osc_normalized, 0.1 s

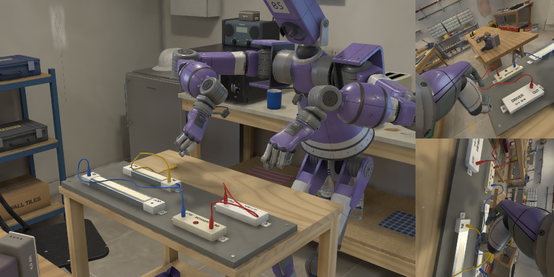R 576 -121 139, 39 -55 -74, 65 73 -21, 12, tips 18 28 106, 17 66 108, 6 43 74, -10 40 66. L 579 271 186, 6 -22 -97, -100 4 -7, 12, tips 18 -28 107, 17 -66 108, 6 -43 74, -10 -40 66. Base. Camera 1595 1092 689, -65 -69 -31, -72 69 -1

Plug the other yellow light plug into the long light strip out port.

[-0.019, -0.018, 0.028, 0.049, 0.087, 0.042, 0.75, 0.000, 0.000, 0.000, 0.000, 0.000, 0.000, 0.000, 0.000, 0.000, 0.000, 0.000, 0.000, 0.000, 0.000, 0.000, 0.000, 0.000, 0.000, 0.74, 0.000, 0.000, 0.000, 0.000, 0.000, 0.000, 0.000, 0.000, 0.000, 0.000, 0.000, 0.000, 0.000, 0.000, 0.000]
